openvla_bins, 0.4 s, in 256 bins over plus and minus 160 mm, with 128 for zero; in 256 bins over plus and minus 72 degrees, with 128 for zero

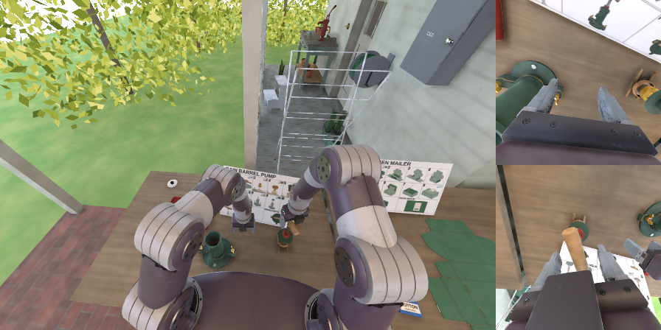R 183 246 764, 0 69 72, -97 18 -17, 70. L -20 311 860, 0 69 72, 100 2 -2, 75. Base. Camera 961, 0 -69 -72

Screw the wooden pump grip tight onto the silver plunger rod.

128 122 122 128 123 123 189 128 128 128 128 128 128 204 128 128 128
